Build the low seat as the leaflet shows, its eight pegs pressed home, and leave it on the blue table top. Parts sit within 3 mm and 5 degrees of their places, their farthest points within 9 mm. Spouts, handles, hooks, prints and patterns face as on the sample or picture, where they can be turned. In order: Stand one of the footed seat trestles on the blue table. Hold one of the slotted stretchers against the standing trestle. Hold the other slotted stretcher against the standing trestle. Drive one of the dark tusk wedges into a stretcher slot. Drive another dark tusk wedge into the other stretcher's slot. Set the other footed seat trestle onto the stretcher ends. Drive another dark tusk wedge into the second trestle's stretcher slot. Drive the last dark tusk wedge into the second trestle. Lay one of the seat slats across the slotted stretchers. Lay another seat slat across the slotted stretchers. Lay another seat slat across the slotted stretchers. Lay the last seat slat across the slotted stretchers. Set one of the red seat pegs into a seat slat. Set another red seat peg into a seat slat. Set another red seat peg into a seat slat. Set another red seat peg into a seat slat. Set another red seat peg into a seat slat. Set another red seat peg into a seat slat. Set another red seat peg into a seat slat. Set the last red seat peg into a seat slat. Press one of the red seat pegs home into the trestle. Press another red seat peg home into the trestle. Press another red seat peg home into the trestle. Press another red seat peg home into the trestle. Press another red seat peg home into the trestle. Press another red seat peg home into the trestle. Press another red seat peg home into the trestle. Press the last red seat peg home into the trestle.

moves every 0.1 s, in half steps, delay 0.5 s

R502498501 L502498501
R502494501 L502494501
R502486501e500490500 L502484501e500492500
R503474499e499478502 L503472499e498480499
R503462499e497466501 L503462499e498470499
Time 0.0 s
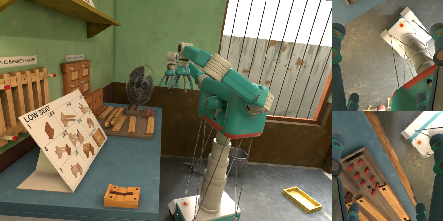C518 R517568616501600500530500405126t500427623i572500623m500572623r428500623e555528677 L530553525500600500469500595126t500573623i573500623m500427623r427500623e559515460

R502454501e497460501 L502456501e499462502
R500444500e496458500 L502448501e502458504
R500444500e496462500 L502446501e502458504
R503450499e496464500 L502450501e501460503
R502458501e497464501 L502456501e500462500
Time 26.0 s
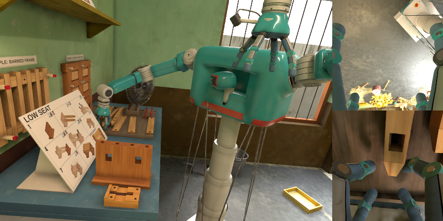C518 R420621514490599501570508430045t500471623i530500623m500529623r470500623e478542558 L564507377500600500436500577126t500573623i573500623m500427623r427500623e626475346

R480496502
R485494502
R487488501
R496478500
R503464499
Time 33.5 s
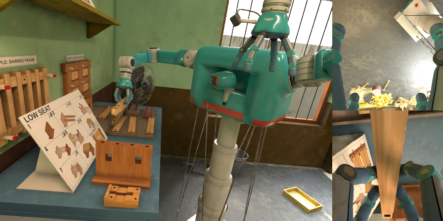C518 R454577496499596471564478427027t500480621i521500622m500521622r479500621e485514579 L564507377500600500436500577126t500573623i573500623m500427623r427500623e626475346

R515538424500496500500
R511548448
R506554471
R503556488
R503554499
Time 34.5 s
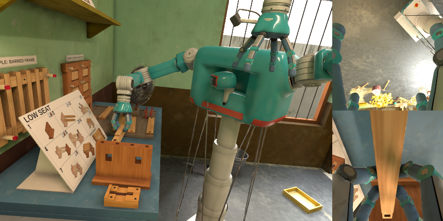C518 R462598457502596471569478431027t500480621i521500622m500521622r479500621e474544544 L564507377500600500436500577126t500573623i573500623m500427623r427500623e626475346

R499492478
R500492469499500502500
R499494464
R500496462
R500496462
R502496463
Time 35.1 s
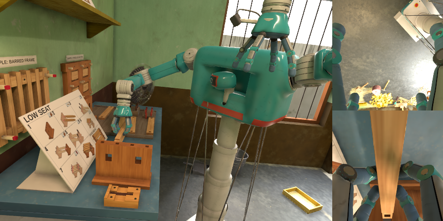C518 R462601456502596471569478431027t500480621i521500622m500521622r479500621e475546543 L564507377500600500436500577126t500573623i573500623m500427623r427500623e626475346

R500496462
R500496462
R502496463
R502496463
R501496465
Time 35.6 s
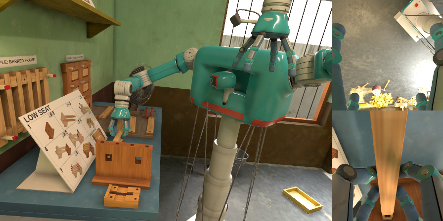C518 R462601446501596470569478431027t500480621i521500622m500521622r479500621e474548534 L564507377500600500436500577126t500573623i573500623m500427623r427500623e626475346

R499496478
hold
hold
hold
Lt500499500
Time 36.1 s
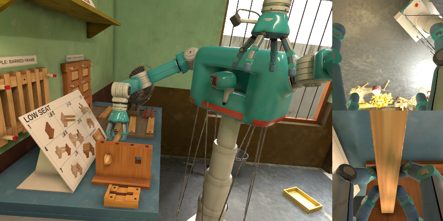C518 R461601436501596471569478431027t500480621i521500622m500521622r479500621e474548524 L563507377500600500436500577126t500573623i573500623m500427623r427500623e626475346

Lt500485506i493500503m500507503r507500503
Lt500457509i477500508m500523508r523500508
Lt500432502i458500508m500542508r542500508
Lt500419482i457500506m500543506r543500506
Lt500443479i462500501m500538501r538500501
Li477500499m500523499r523500499
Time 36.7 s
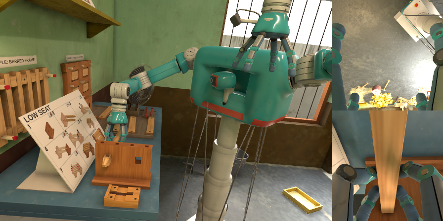C518 R461601433501596471570478431027t500480621i521500622m500521622r479500621e474548521 L563507377500600500436500577126t500573623i573500623m500427623r427500623e626475346

Lt500491493i491500499m500509499r509500499
Lt500497498i495500497m500511496r505500497
Lt500504503i495500487m500509487r505500487
Lt500511506i497500472m500508471r503500472
Lt500515507i501500465m500504463r499500465
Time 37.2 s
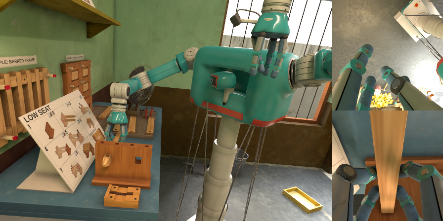C518 R461601433501596471569478431027t500480621i521500622m500521622r479500621e474548521 L563507377500600500436500577004t500487619i530500632m500470632r470500632e626475346

Rt500520489m501468478 Lt500518509i506500472m500502467r494500472
Lt500512506i507500485m500504476r493500485
Lt500507502i504500495m500497492r496500495
Lt500503501i503500498r497500498
Rt500515492i476500486m501475485r524500486 L499502502500498500500t500502501m500500499
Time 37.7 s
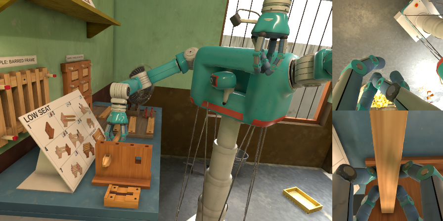C518 R461601433501596471569478431027t500480621i521500622m500521622r479500621e474548521 L563507377500600500436500577000t500482614i512500619m500478624r488500619e626475346

Rt500505497i491500496m500491496r509500496 L491526504501492503500
Rt500499500i501500500m500501500r499500500 L479554508503486507500
Rt500498500i502500500m500502500r498500500 L470574510506478509500e495526490
R502498501t500497500i503500500m500503500r497500500 L466580509508476510500e492530490
R502494501t500497500i503500500m500504500r496500500 L465582511508476510500e489536488
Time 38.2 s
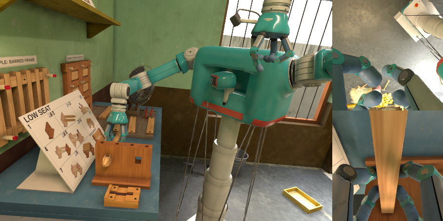C518 R461601433501596471569478431027t500480621i521500622m500521622r479500621e474548521 L563507377500600500436500577006t500500623i518500592m500480591r482500592e626475346

R502484504t500493501i507500501m500508501r492500501 L462584512511478509500e484542488
R500454507t500493501m500508501r492500501 L459586512511478512500
R499428516m500505501r495500501 L455592514511476512500
R490424539 L453592515513476513500
R483440560i502500500 L452590517515476514500
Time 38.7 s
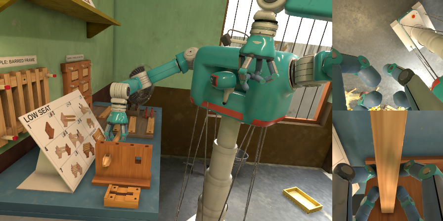C518 R461601433501596471569478431033t500477622i524500622m500523622r477500622e474548521 L557522379494600503425493566006t500500623i519500591m500481591r481500591e624481344

R474462583 L451590518518474513500
R467482597 L449588517518474513500
R462492606 L447588516519474514500
R462492606 L446584518520474513500e478564505
R464492605 L446586518522474514500
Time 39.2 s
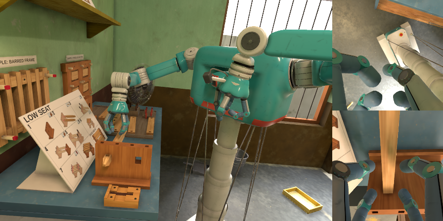C518 R460588437500596471569478431048t500469623i530500623m500531623r469500623e471543525 L545547382483598512414479547006t500500623i519500591m500481591r481500591e618494342

R464494605 L445586520524476515500
R466498606 L445584520526476514500
R469500608 L443584519528474515500
R474502609 L442584518531474515500
R476506610499498502500 L442582518531476515500
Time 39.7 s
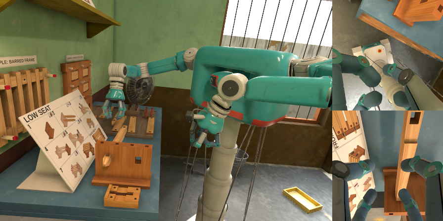C518 R451583463501596471569478431048t500469623i531500623m500531623r469500623e472536548 L530573387467592523409462520006t500500623i519500591m500481591r481500591e612512342

R481510606 L450570516528480513500
R484510601 L461554513522484509500
R487512596 L480528506513490506500
R488514594 L494506501
R490514595
